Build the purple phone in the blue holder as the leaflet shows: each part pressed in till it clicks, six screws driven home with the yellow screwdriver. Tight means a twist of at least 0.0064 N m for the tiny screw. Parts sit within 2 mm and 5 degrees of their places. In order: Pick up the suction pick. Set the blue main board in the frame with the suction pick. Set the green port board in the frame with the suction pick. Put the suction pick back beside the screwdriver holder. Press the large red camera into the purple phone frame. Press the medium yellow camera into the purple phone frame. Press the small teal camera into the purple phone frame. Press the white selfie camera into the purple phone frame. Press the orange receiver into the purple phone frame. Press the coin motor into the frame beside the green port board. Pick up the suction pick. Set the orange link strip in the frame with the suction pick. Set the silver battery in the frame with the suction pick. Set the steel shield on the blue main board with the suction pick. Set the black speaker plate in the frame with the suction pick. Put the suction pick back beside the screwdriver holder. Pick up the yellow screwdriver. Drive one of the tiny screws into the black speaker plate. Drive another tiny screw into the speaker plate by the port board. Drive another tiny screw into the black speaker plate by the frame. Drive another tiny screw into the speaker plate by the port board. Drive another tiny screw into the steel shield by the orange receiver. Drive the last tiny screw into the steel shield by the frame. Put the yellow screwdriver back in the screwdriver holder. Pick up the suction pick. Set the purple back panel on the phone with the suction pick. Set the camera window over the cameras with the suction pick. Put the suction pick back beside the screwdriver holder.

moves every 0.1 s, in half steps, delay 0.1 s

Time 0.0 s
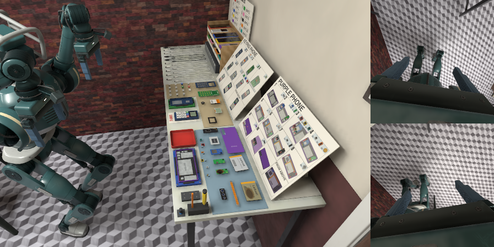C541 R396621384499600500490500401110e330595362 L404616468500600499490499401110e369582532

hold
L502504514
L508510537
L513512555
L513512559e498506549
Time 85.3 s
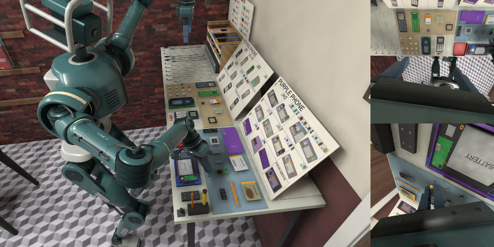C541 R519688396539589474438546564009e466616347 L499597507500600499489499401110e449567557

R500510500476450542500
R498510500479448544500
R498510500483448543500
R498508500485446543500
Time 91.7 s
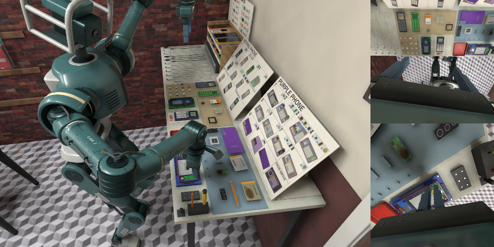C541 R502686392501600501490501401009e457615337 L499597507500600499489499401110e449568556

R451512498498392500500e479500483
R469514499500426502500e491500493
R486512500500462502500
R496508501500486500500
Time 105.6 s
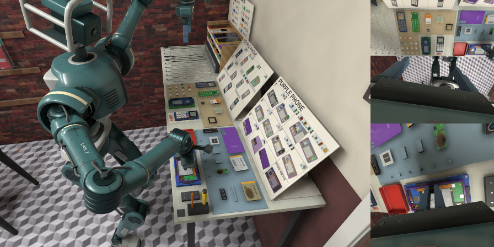C541 R503688406522592532511530405011e448621330 L499597506500600499489499401110e449567557

hold
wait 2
R500510498
R500508498
hold
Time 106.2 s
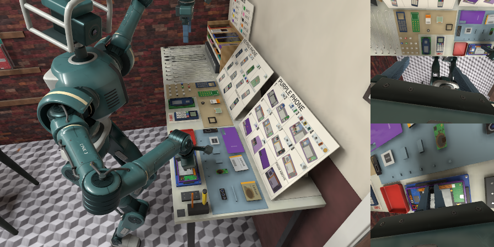C541 R503688406522592532511530405011e448621330 L499597507500600499489499401110e449567557

hold
R500500500
R502490500
R512482502494498499500
R531476503488496498500
R568482507481496497500e556476546
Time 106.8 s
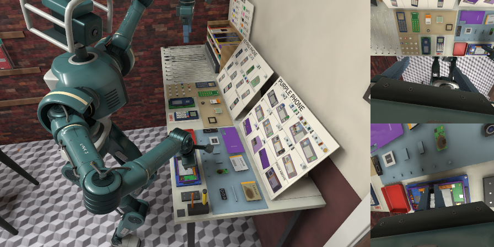C541 R504687406521593530511528405011e449620330 L499597506500600499489499401110e449567557

R603490510479496497500
R622496513479494497500
R628498514479494495500
R626500512479494495500
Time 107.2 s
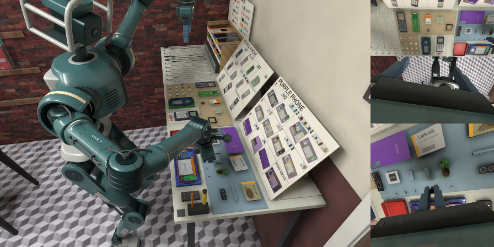C541 R523684408522596518515515402011e463616343 L499597507500600499489499401110e449567557

R615502512481496497500
R584508509487498496500
R553512504493498497500
R526510500
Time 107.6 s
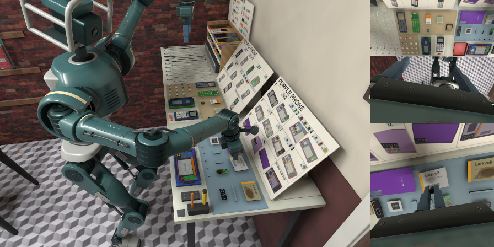C541 R548685410523597505519501402011e476619365 L499597507500600499489499401110e449567557

hold
hold
hold
hold
R500510500
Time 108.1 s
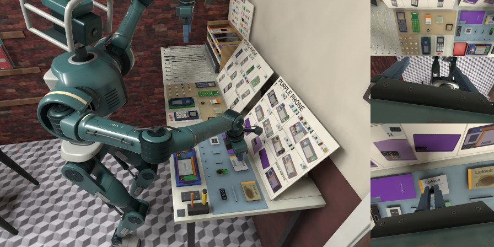C541 R550686410524597505519501402011e476619366 L499597507500600499489499401110e449567557

R500516502
R501518504
R502514502
R500512500
